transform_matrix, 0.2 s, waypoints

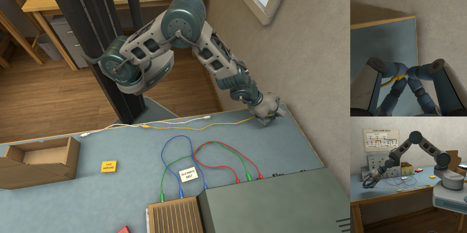R 706 176 74, 60 48 -64, 79 -28 54, 10, tips 0 -18 156, 11 0 152, 0 10 152, -18 0 156. Base. Camera 606 -381 664, -33 41 -85, 79 61 -1
matrix: -0.082 0.794 0.603 0.706 0.833 -0.278 0.478 0.176 0.547 0.541 -0.639 0.074; gripper: 0.010; thumb: 0.000 -0.018 0.156; index: 0.011 0.000 0.152; middle: 0.000 0.010 0.152; ring: -0.018 0.000 0.156
base: 0.000 0.000 0.000

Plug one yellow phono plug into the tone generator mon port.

matrix: 0.043 0.744 0.666 0.719 0.841 -0.387 0.378 0.162 0.539 0.544 -0.643 0.082; gripper: 0.000; thumb: 0.000 -0.010 0.152; index: 0.005 0.000 0.149; middle: 0.000 0.005 0.149; ring: -0.006 0.000 0.149
